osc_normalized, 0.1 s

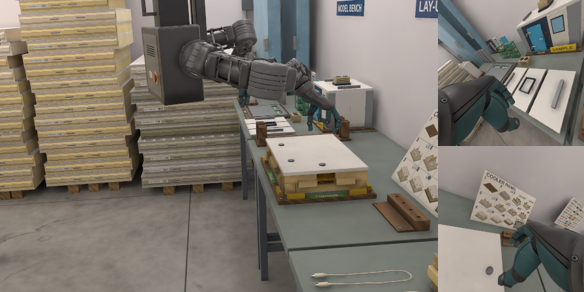R 417 -358 247, 0 0 -100, 68 -73 0, 70, tips 15 4 125, 24 89 125, 6 89 125, -10 41 66. L 477 503 175, 1 0 -100, -77 -64 -1, 30, tips 15 -24 124, 21 -69 125, 4 -69 125, -13 -69 122. Base. Camera -388 -1622 657, 30 91 -30, 94 -33 -6

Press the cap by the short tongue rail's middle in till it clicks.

[0.000, 0.000, 0.000, 0.000, 0.000, 0.000, -0.45, 0.000, 0.000, 0.000, 0.000, 0.000, 0.000, 0.000, 0.000, 0.000, 0.000, 0.000, 0.000, 0.000, 0.000, 0.000, 0.000, 0.000, 0.000, 0.37, 0.000, 0.000, 0.000, 0.000, 0.000, 0.000, 0.000, 0.000, 0.000, 0.000, 0.000, 0.000, 0.000, 0.000, 0.000]
